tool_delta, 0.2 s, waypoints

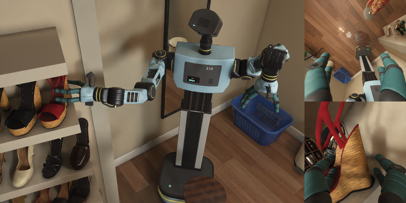R -357 775 943, -99 0 16, 15 33 93, 92, tips 19 -54 131, 19 54 131, -19 54 131, -19 -54 131. L 440 801 892, 0 100 0, -98 0 18, 112, tips 19 66 131, 19 -66 131, -19 -66 131, -19 66 131. Camera 2304, 1 66 75, 100 -1 0

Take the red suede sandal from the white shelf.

R500499510501500500501t500499500i500501500m500501500r500499500 L500500500
